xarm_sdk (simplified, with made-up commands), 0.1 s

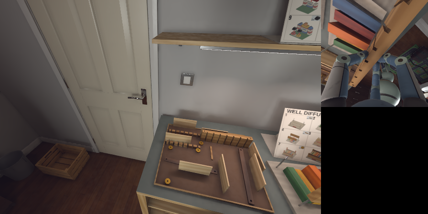R 384 -470 1039, 3 10 -99, -100 -9 -4, 18, tips 0 -24 147, 8 10 142, -9 10 142. Base. Camera 55 229 1574, 78 18 -60, 22 -98 0
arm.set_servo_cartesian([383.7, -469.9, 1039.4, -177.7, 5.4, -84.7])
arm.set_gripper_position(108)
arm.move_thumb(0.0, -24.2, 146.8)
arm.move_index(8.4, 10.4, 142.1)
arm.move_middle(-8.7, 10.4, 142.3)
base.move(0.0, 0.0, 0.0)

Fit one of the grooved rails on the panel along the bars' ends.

arm.set_servo_cartesian([383.5, -468.9, 1035.4, -177.7, 5.4, -84.7])
arm.set_gripper_position(20)
arm.move_thumb(0.0, -7.7, 139.5)
arm.move_index(3.7, 2.2, 138.2)
arm.move_middle(-4.1, 2.2, 138.2)
